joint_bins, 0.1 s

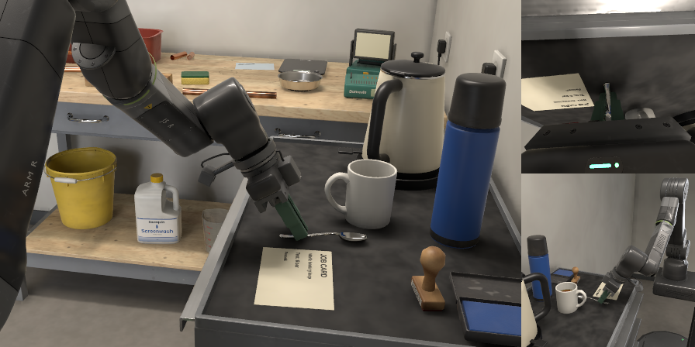R joints -79 47 80 -39 51 100, 333 550 977, 51 3 -86, -6 100 0, 7. Torso joints 484. Camera 391 -273 1429, -13 91 -40, 99 16 2

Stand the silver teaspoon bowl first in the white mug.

128 127 128 129 129 128 0 128
